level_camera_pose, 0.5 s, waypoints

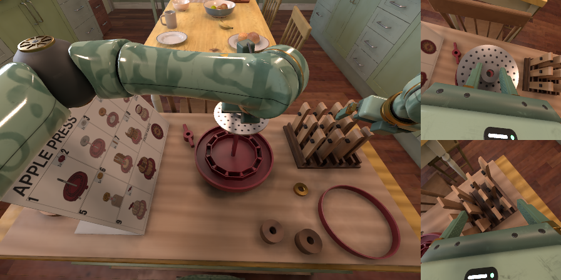R 427 352 341, 24 82 52, 90 1 -43, 110. L 79 292 334, 1 77 64, 100 1 -2, 38. Base. Head 1 51. Camera 546, 0 78 62, 100 0 0
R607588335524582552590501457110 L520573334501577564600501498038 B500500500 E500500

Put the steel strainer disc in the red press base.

L519607334501577564600501498028
